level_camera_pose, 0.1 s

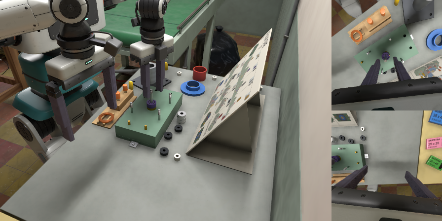R -166 390 477, 0 100 0, -54 0 -84, 128. L -32 456 700, 0 100 0, 70 0 71, 45. Base. Camera 577, 1 61 79, 100 -2 0
R458598369500600500446500416128 L492614425500600500570500571045 B500500500

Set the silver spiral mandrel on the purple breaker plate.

R459598369 L499605424500600500573500569045
